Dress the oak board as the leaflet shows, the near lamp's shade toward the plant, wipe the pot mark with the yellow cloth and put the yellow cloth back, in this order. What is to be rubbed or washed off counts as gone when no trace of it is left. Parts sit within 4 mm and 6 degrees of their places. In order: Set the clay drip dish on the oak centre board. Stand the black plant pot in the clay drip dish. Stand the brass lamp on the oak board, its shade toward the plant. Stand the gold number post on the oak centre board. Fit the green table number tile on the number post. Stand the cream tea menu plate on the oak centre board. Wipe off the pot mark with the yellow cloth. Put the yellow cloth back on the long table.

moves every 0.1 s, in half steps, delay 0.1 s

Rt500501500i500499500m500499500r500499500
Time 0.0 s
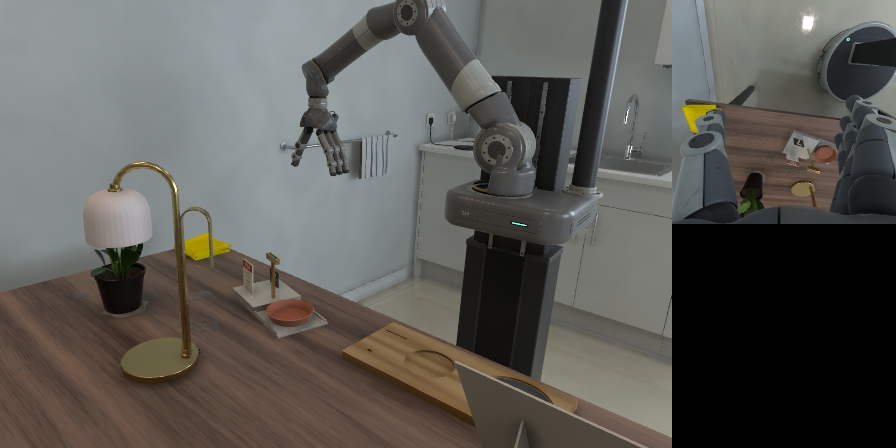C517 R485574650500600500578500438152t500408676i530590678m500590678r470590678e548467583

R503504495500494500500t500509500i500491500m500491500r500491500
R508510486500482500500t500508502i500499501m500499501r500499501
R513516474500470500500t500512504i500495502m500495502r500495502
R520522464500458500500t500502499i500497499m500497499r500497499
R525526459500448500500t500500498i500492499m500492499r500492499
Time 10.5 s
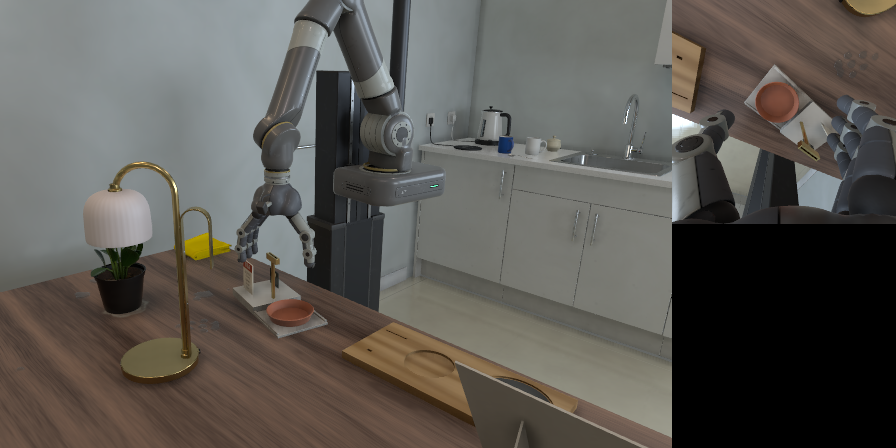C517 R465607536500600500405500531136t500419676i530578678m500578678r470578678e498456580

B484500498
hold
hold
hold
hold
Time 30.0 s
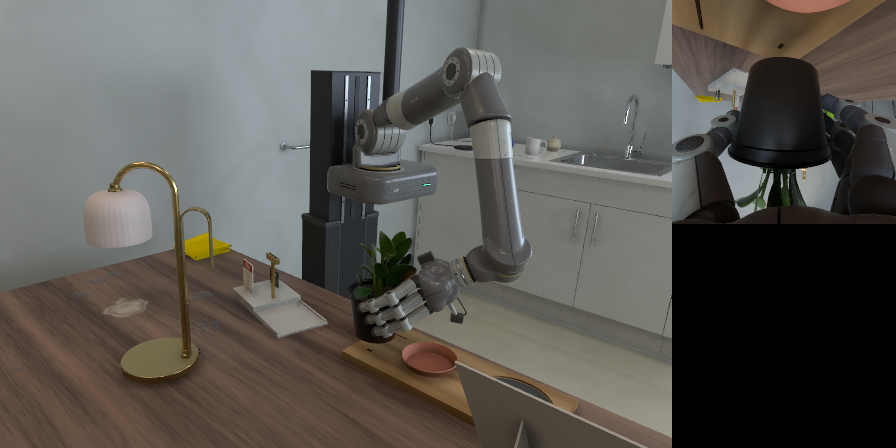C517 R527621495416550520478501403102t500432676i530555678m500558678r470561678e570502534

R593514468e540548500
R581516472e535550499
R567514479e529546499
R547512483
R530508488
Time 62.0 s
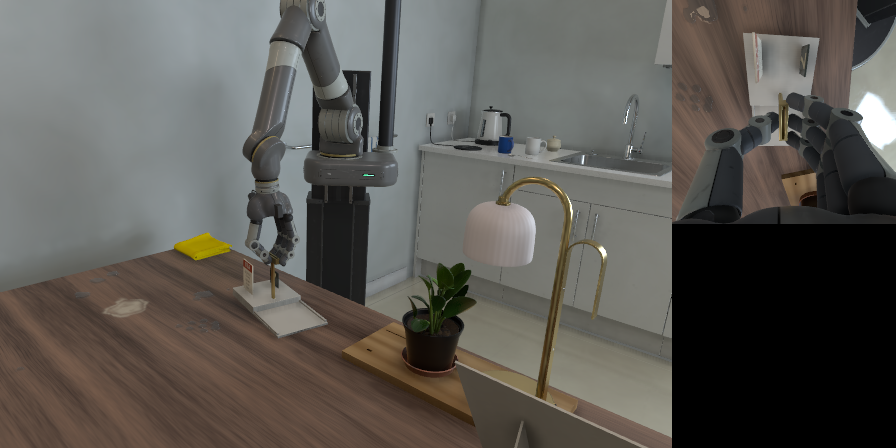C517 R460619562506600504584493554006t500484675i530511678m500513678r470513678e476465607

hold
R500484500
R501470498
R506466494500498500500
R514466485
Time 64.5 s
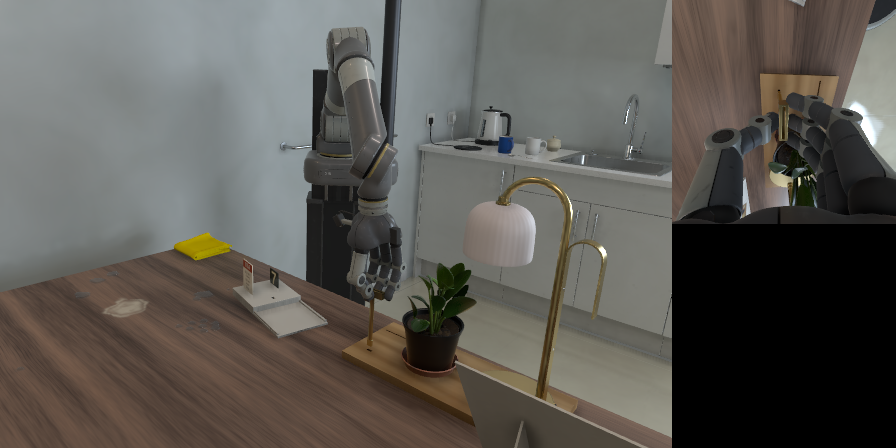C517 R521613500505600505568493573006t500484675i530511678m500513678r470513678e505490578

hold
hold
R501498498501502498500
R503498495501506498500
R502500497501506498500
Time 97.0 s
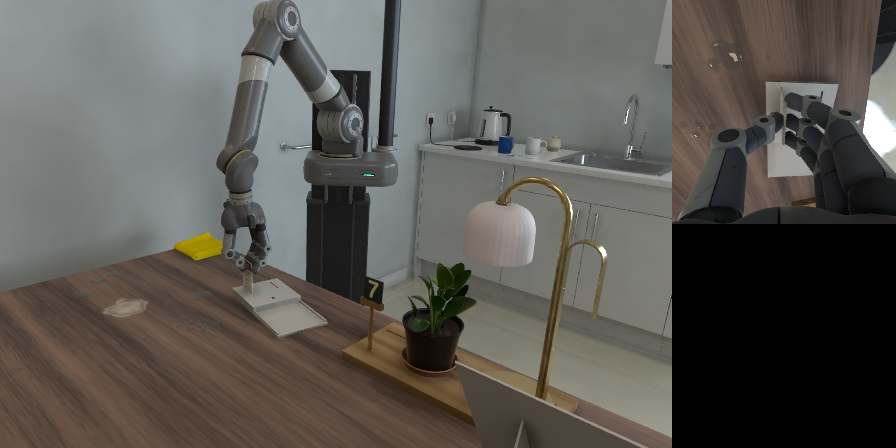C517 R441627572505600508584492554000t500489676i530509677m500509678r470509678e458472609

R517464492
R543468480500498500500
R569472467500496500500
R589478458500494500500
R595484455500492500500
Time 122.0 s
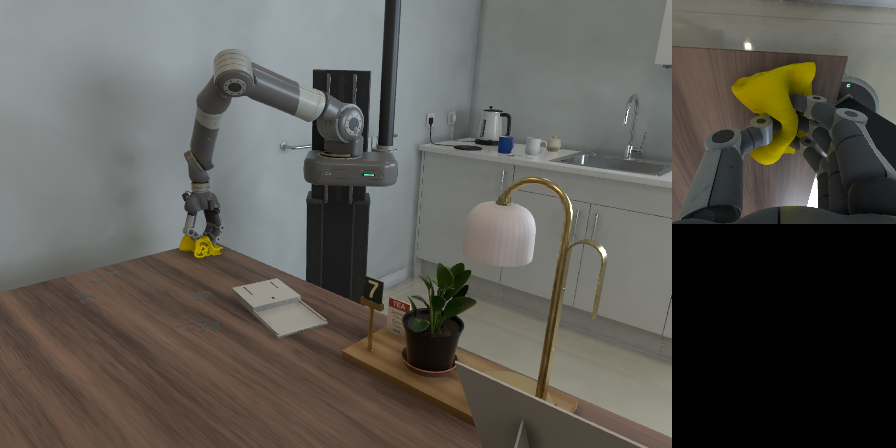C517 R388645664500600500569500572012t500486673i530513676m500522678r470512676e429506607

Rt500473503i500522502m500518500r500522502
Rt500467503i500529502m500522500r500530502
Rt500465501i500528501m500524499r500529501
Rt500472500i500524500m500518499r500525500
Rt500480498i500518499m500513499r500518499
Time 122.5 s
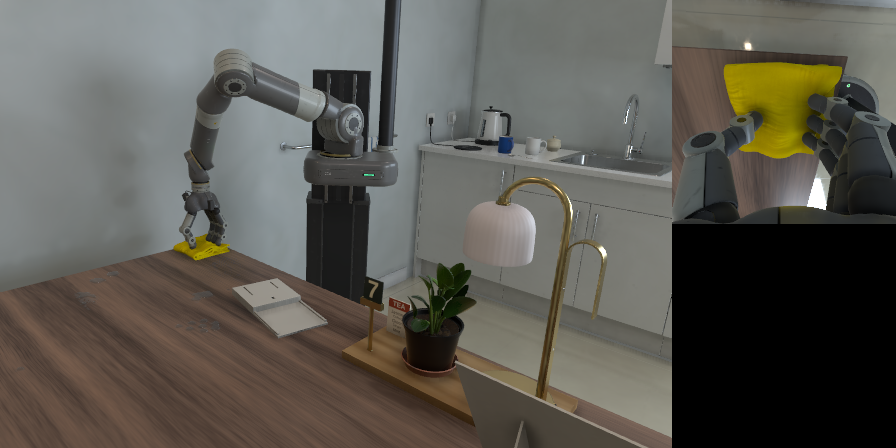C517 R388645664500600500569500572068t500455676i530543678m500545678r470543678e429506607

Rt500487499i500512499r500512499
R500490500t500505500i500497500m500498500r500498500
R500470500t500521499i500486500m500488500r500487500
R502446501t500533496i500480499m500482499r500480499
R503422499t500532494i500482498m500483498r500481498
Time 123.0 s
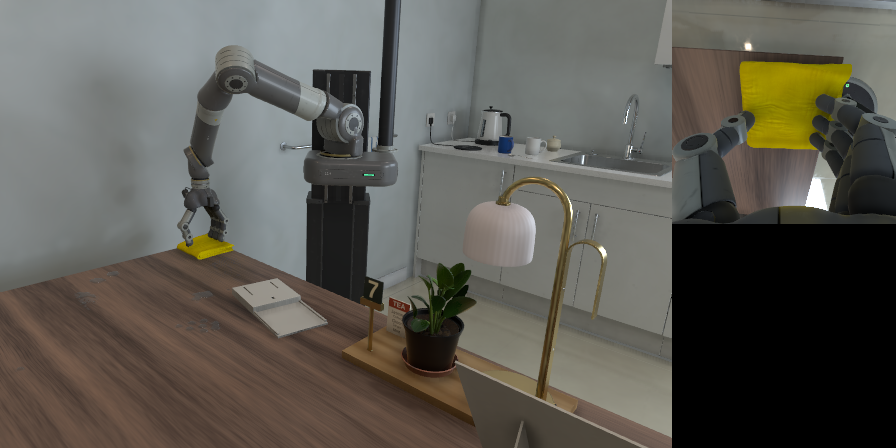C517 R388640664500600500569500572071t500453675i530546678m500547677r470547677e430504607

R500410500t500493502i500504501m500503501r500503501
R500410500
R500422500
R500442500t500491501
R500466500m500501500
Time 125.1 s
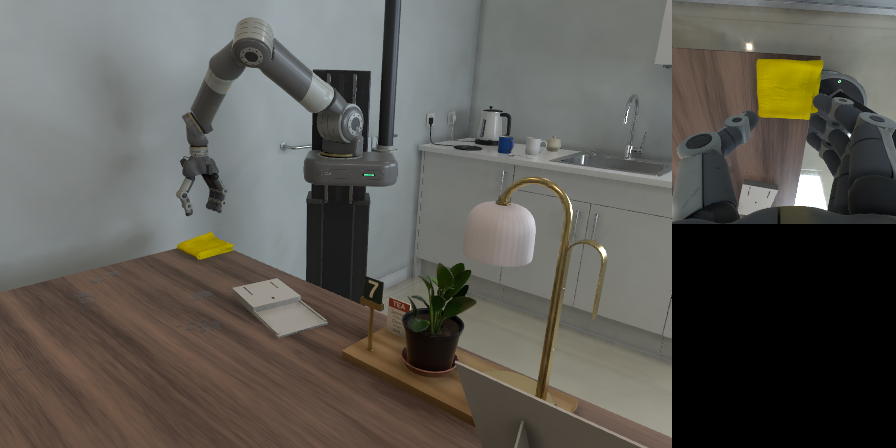C517 R388615664500600500569500572071t500452676i530546678m500546678r470546678e443486607

done
